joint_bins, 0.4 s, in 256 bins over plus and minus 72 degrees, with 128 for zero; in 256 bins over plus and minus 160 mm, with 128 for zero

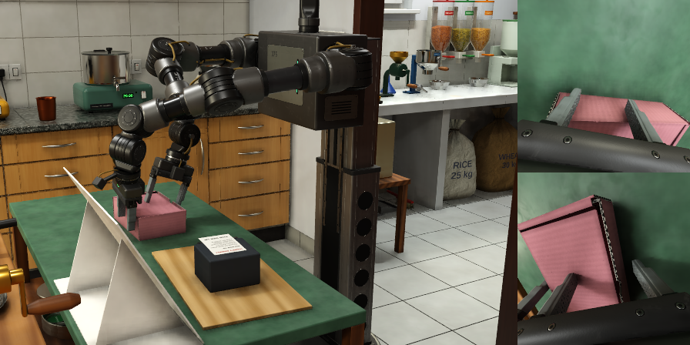R joints 94 -5 -122 92 -60 -18 95, 534 -3 59, 35 1 -94, -94 -3 -35, 87. L joints 86 -4 -124 39 -53 30 -34, 663 59 45, 1 -21 -98, 3 -98 21, 70. Torso joints 760. Base. Camera 1121 1677 618, -46 -85 -26, -88 47 0

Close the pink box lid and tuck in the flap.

130 128 130 130 126 129 129 200 132 130 130 133 125 128 128 69 128 128 128 128
